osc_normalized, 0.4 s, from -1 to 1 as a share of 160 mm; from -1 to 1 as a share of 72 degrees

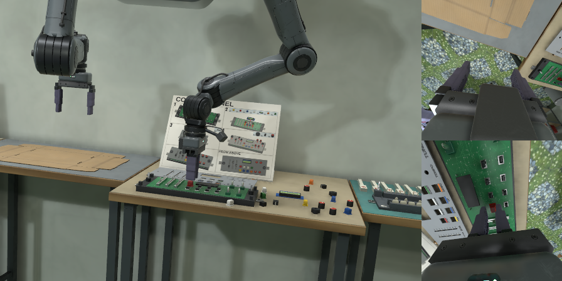R 156 -110 58, 0 0 -100, -99 15 0, 20. L 253 300 215, 0 0 -100, 0 -100 0, 94. Base. Camera -1247 -235 401, 99 5 -16, 7 -99 8

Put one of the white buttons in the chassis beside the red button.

[0.162, -0.421, 0.111, -0.002, 0.003, -0.309, 0.40, 0.000, 0.000, 0.000, 0.000, 0.000, 0.000, -1.00, 0.000, 0.000, 0.000]
